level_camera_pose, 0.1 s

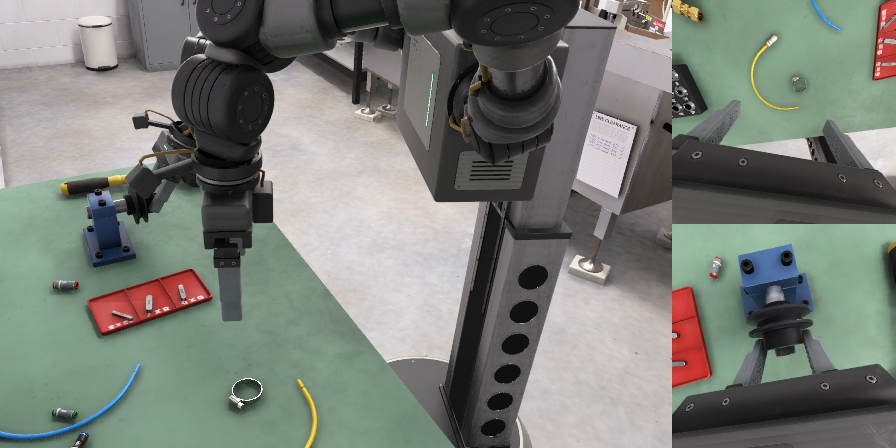R -330 569 997, -49 85 -18, -46 -8 88, 48. L -99 406 541, 0 100 0, -10 0 99, 110. Camera 653, 2 52 85, 100 -4 0
R418642499451585482454492588048 L475601385500600500490500599110

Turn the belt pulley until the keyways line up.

R417642500457585469454510588038
